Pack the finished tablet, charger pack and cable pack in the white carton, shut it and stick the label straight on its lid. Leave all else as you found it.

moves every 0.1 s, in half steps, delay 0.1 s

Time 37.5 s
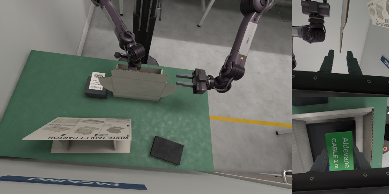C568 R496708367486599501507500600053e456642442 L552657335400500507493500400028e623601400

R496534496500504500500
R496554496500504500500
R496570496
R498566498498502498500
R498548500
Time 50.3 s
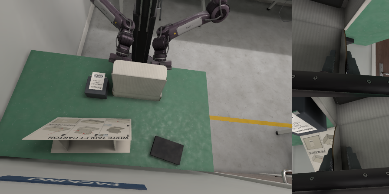C568 R477695349482556419598499478041e431637453 L542695345506556418600501508037e609630424

R490498504502462502500e420458499 L510498500500536498500
R492498502502470500500 L508498500500532498500
R492496504500476500500 L506498504502526498500
R491486520500478500500 L513486518502520500500
R488472539500480500528 L519472533500518500528
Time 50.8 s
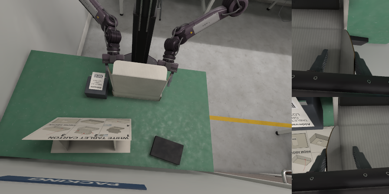C568 R475694350505557418600501507054e414627454 L544695345483558420598499478054e623620424

R484464551500478502500 L524462547500522498500e556442508
R482462551500476502500 L526458551498528496500
R487472535496478502500 L517468535496530494500
R495484514492478502500 L509484518494532488500
R496492502488470504500 L504490502489538484500
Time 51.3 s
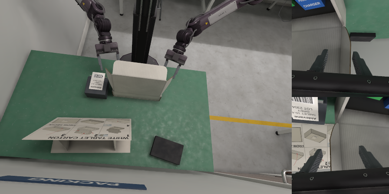C568 R471686361522556420596503528082e400613457 L550686356466557425589494455068e636605427

R494494494484464507500 L504492494485544483500
R494496490480458507500 L504496490483550483500
R493498486478452507500 L503498486483554481500
R491502484478450507500 L505500482483554483500
R489504482478450505500 L507502478485554485500
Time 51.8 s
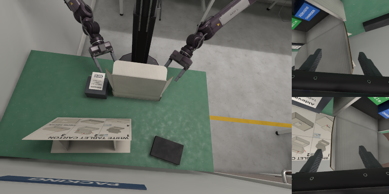C568 R469685358549545426577516561082e395606453 L551685353444555438557472423082e639596424

R489504480478448505500 L507502476483554485500
R491504480478448505500 L507500476483554487500
R491504482478448507500 L505500476484556489500
R491504484478448509500 L507500476484556489500e482496453
R491502484478450509500 L507498478482556491500
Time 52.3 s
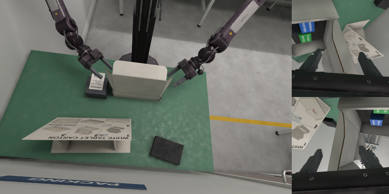C568 R466687352579536450538536585082e397607440 L553685346425556465507454412082e637594416

R491500484478452509500 L505494480482556493500
R493496486480454511500 L503494482482556493500
R496494488481456515500 L503490482482554495500
R496492488479456517500 L501488484482552497500
R496488488477456519500 L499486486484550497500
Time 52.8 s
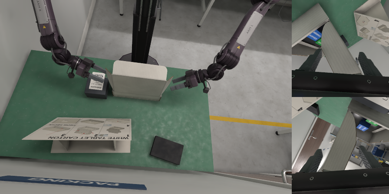C568 R465687348590539481494555584082e402603419 L554684339418557497460440430082e628593399

R498484488475458523500 L500486488486542497500
R500482488475460525500 L500486490488532496500
R500482490479464523500 L500490496492524496500
R502484492481472519500 L502494498494516498500
R502488494486480513500 L500496502496508500500
